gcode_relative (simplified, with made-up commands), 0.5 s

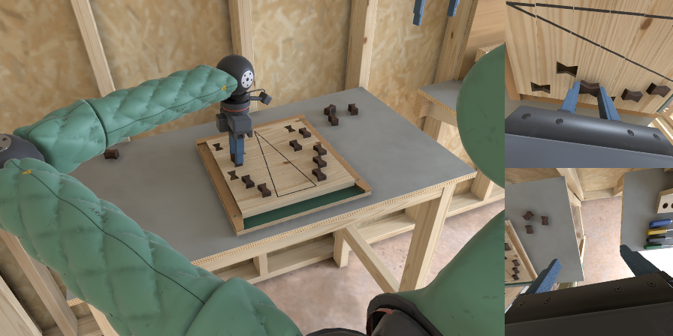R 743 -543 279, 0 0 -100, 0 -100 0, 110. L 736 63 54, -4 9 -100, -99 10 5, 33. Camera -42 360 641, 73 -32 -61, -44 -90 -6

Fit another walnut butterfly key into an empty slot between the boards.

T1 G91 G1 X-0.3 Y-0.3 Z0.2
T2 G91 G1 X-1.8 Y3.6 Z-8.0 A-4.7 B-2.1 C-0.1 S23.1
